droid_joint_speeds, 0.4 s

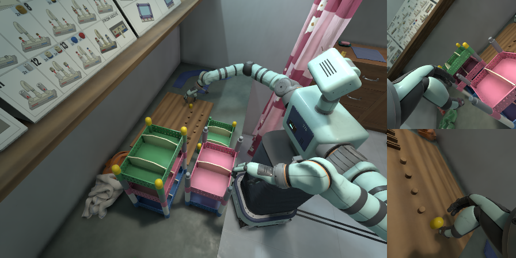R joints 37 80 -33 82 90 -53 25, 562 -496 68, -1 0 -100, 100 0 -1, 37, tips 12 14 105, 20 64 106, 6 64 105. L joints 131 103 -96 121 115 -56 36, 487 257 389, 27 -11 -96, -85 45 -29, 38, tips 12 -14 104, 20 -65 105, 6 -65 105. Torso joints 205. Base. Camera 693 498 935, -10 -64 -76, -99 12 3

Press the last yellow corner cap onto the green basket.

[0.00, -0.01, 0.00, -0.01, 0.00, 0.01, -0.01, 0.53, 0.000, 0.000, 0.000, 0.000, 0.000, 0.000, 0.000, 0.000, 0.000, 0.00, 0.00, 0.00, 0.00, 0.00, 0.00, 0.00, 0.52, 0.000, 0.000, 0.000, 0.000, 0.000, 0.000, 0.000, 0.000, 0.000, 0.000, 0.000, 0.000, 0.000]
